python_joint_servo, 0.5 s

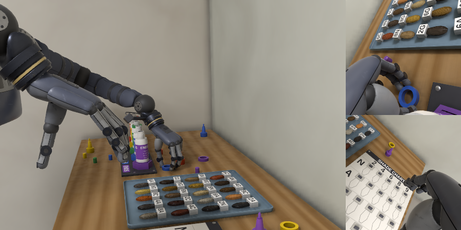R joints 88 93 -84 136 -105 60 -150, 406 -315 237, 0 0 -100, 96 30 0, 96, tips 15 -12 123, 21 106 124, 4 106 125, -13 107 122, -28 104 102. L joints 35 67 -59 102 69 -37 -4, 498 304 15, 0 0 -100, -81 58 0, 32, tips 15 -19 125, 24 -66 125, 6 -66 125, -10 -40 66, -22 -39 59. Torso joints 765. Base. Camera 573 -849 395, -5 98 -18, 100 4 -5
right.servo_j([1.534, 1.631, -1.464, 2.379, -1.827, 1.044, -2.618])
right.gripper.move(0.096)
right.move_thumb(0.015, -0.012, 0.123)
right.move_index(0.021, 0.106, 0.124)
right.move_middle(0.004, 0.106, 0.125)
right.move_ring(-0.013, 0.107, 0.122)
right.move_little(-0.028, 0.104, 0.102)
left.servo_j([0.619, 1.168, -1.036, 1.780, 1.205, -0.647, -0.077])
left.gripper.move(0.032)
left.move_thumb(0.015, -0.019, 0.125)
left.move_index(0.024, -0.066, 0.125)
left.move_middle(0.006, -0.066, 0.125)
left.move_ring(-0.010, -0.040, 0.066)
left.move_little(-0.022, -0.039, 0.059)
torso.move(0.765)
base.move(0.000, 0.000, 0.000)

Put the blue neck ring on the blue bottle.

right.servo_j([1.535, 1.632, -1.464, 2.380, -1.826, 1.045, -2.618])
left.servo_j([0.641, 1.274, -0.945, 1.983, 1.030, -0.798, 0.343])
left.gripper.move(0.015)
left.move_thumb(0.016, -0.034, 0.122)
left.move_index(0.023, -0.061, 0.124)
left.move_middle(0.006, -0.059, 0.123)
left.move_ring(-0.010, -0.040, 0.061)
left.move_little(-0.020, -0.040, 0.056)
